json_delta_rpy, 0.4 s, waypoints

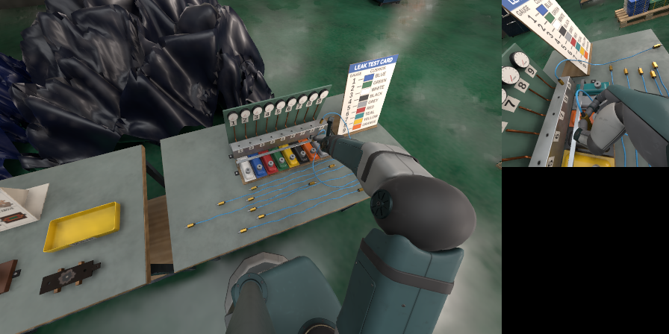R 409 617 955, -21 79 -58, 87 -11 -48, 1, tips 20 36 106, 18 60 106, 6 45 62. Base. Head 70 60. Camera -37 236 1565, 17 47 -87, 94 -34 0

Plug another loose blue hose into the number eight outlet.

{"arm": {"position": {"x": 46.0, "y": 67.7, "z": 2.6}, "rotation": {"roll": 12.5, "pitch": -21.2, "yaw": 5.0}, "grip": 0.00, "thumb": {"thumb_x": 1.7, "thumb_y": 18.5, "thumb_z": -11.4}, "index": {"index_x": 4.0, "index_y": -17.0, "index_z": -10.1}, "middle": {"middle_x": 0.0, "middle_y": 0.0, "middle_z": -0.2}}}
